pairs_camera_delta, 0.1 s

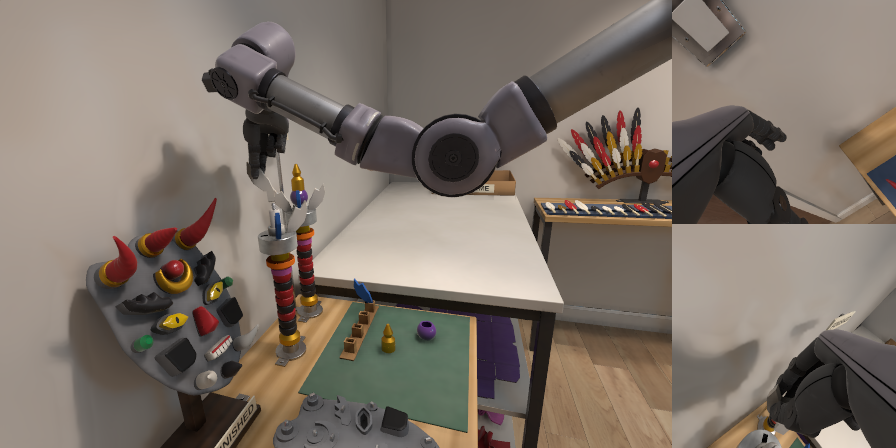R -155 -103 687, -11 94 31, -12 -32 94, 3, tips 15 38 124, 21 56 126, 5 56 125, -12 43 56, -28 40 51. L -309 243 23, 6 95 30, 94 5 -34, 96, tips 15 12 123, 26 -105 124, 5 -106 125, -16 -106 122, -40 -102 103. Base. Camera 500, -6 -95 -30

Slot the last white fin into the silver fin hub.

R: position x=-19 y=+30 z=-13 rotation rx=-0.4 ry=-6.6 rz=-1.2 grip=-3 thumb thumb_x=+2 thumb_y=+17 thumb_z=-7 index index_x=-1 index_y=-10 index_z=-4 middle middle_x=+0 middle_y=-7 middle_z=-3 ring ring_x=+0 ring_y=+0 ring_z=+0 little little_x=+0 little_y=+0 little_z=+0 | L: position x=+0 y=+0 z=+0 rotation rx=+0.0 ry=+0.0 rz=-0.1 | base forward=+0 left=+0 turn_left=+0.0
